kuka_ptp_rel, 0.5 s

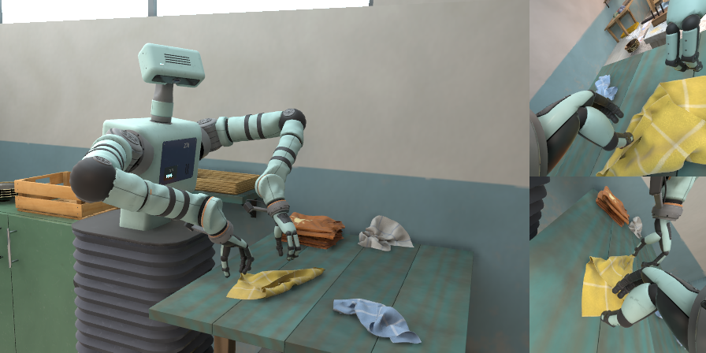R joints 62 78 -77 130 74 -39 21, 380 -165 871, 1 1 -100, 46 89 1, 34, tips 13 16 105, 18 62 105, 3 63 105. L joints 107 34 -112 109 53 -50 111, 466 -24 888, 2 -2 -100, -85 53 -3, 28, tips 13 -19 104, 18 -60 105, 3 -60 105. Torso joints 246. Base. Camera 919 -1264 1324, -38 91 -16, 92 39 3

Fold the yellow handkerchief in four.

R: PTP_REL {A1 -3.56, A2 -0.35, A3 1.61, A4 1.58, A5 -7.38, A6 -1.64, A7 8.97}
L: PTP_REL {A1 -1.57, A2 -1.82, A3 0.17, A4 -2.07, A5 -7.17, A6 12.45, A7 -14.07}
